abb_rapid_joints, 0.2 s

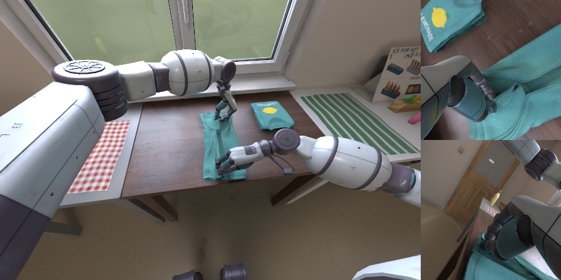R joints 53 65 -48 125 122 -41 -74, 471 -98 39, 1 54 -84, 0 84 54, 0, tips 22 53 151, 30 70 154, 6 66 152. L joints 116 5 -99 65 93 -73 -31, 782 -133 36, 1 50 -87, 1 87 50, 0, tips 21 -51 151, 29 -69 154, 6 -67 152. Torso joints 379. Base. Head -8 52. Camera 228 -10 562, 61 -9 -79, -14 -99 0
T_ROB_R: MoveAbsJ [53.4,65.4,-48.2,124.6,122.5,-40.5,-74.1], vmax, fine, tool0;
T_ROB_R: g_MoveTo 0.0;
T_ROB_R: Set_thumb [22.2,53.1,151.1];
T_ROB_R: Set_index [30.5,70.4,153.9];
T_ROB_R: Set_middle [6.3,66.2,151.9];
T_ROB_L: MoveAbsJ [116.0,4.8,-99.2,65.1,92.8,-73.0,-30.8], vmax, fine, tool0;
T_ROB_L: g_MoveTo 0.0;
T_ROB_L: Set_thumb [21.0,-51.1,151.3];
T_ROB_L: Set_index [29.3,-69.3,154.1];
T_ROB_L: Set_middle [5.5,-66.5,151.8];
Set_torso [379.1];
Set_base [0.0,0.0,0.0];
Set_head [-8.0,51.9];

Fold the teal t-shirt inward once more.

T_ROB_R: MoveAbsJ [54.0,64.9,-48.6,124.1,121.4,-40.6,-73.5], vmax, fine, tool0;
T_ROB_R: Set_thumb [25.2,74.5,141.8];
T_ROB_R: Set_index [29.0,53.8,147.5];
T_ROB_R: Set_middle [6.6,62.3,149.8];
T_ROB_L: MoveAbsJ [115.9,5.8,-99.2,66.3,92.6,-72.9,-30.5], vmax, fine, tool0;
T_ROB_L: Set_thumb [24.4,-74.0,141.5];
T_ROB_L: Set_index [29.1,-52.3,147.2];
T_ROB_L: Set_middle [6.2,-63.0,150.0];
Set_head [-8.1,51.9];
